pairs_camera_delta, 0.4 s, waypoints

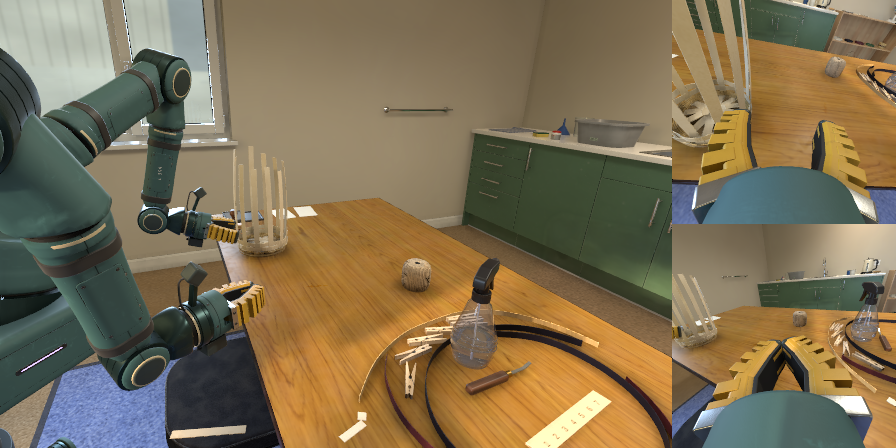R -143 118 637, 62 -27 73, 78 16 -61, 0. L -281 19 1019, 89 19 41, 34 32 -88, 62. Camera 1244, 2 -94 -35

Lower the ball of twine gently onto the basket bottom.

R: position x=+0 y=+0 z=+0 | L: position x=+143 y=+12 z=-23 rotation rx=-4.8 ry=-5.5 rz=+10.6 grip=+25
